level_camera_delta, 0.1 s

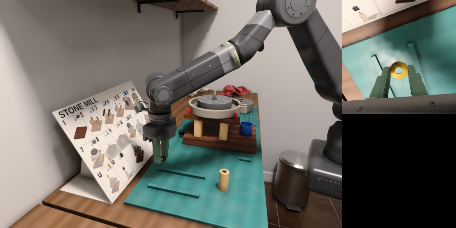R -37 366 600, 0 100 0, 55 1 84, 29. Camera 1258, -1 35 94, 100 2 0

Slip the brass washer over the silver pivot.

R528476538500500499471
